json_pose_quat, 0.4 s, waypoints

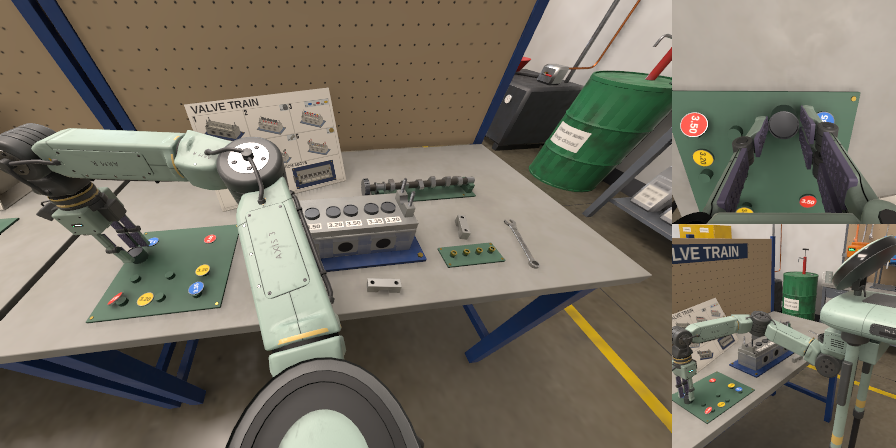R 631 434 45, 0 0 -100, 100 1 0, 36. Base. Head -7 45. Camera 237 -10 461, 70 -9 -70, -12 -99 0
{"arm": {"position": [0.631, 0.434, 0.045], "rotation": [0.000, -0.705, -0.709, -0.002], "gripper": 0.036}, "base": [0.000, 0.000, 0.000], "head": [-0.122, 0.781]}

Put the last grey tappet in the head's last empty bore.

{"arm": {"position": [0.631, 0.434, 0.048], "gripper": 0.031}, "head": [-0.121, 0.781]}
